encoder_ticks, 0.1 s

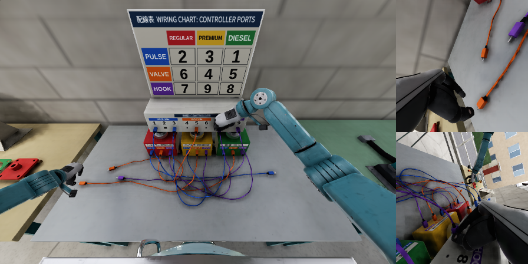R joints 53 24 -37 84 73 -77 -75, 547 -99 244, 42 10 -90, -21 98 1, 1, tips 19 37 123, 16 60 126, 6 45 62. L joints 1 73 -32 90 16 -34 42, 395 576 61, 0 42 -91, -100 -1 0, 15, tips 16 -26 125, 16 -69 125, 6 -43 74. Torso joints 406. Base. Head 0 46. Camera 117 0 664, 70 0 -72, 0 -100 0
2646,2319,1624,3008,2881,1174,1197,1,19,37,123,16,60,126,6,45,62,2061,2879,1685,3075,2234,1666,2528,15,16,-26,125,16,-69,125,6,-43,74,406,0,0,2048,2048,2571

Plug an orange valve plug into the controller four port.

2652,2315,1624,2986,2884,1176,1178,0,16,62,113,21,31,112,6,45,62,2068,2876,1683,3072,2238,1664,2521,15,16,-26,125,15,-69,125,6,-44,74,406,0,0,2048,2048,2571
